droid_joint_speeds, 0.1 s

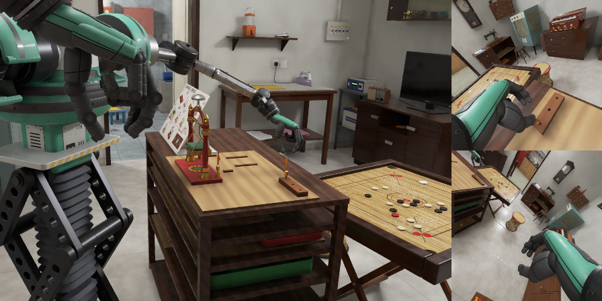R joints 56 64 -13 82 94 -99 -37, 469 -412 449, 5 5 -100, 65 76 7, 24, tips 15 27 124, 23 66 125, 6 66 125, -10 40 66, -22 40 59. L joints 32 85 -61 58 153 -35 -49, 426 643 140, 16 -27 -95, -97 -21 -10, 26, tips 15 -26 124, 24 -67 125, 7 -68 125, -10 -40 66, -21 -39 60. Torso joints 396. Base. Camera 762 -794 563, -36 89 -29, 92 39 3

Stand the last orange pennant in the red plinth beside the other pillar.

[0.00, 0.00, 0.00, 0.00, 0.00, 0.00, 0.00, 0.75, 0.000, 0.000, 0.000, 0.000, 0.000, 0.000, 0.000, 0.000, 0.000, 0.000, 0.000, 0.000, 0.000, 0.000, 0.000, -0.03, -0.02, 0.01, -0.06, 0.06, -0.03, -0.07, 0.73, 0.000, 0.000, 0.000, 0.000, 0.000, 0.000, 0.000, 0.000, 0.000, 0.000, 0.000, 0.000, 0.000, 0.000, 0.000, 0.000, 0.000, 0.000, 0.00]
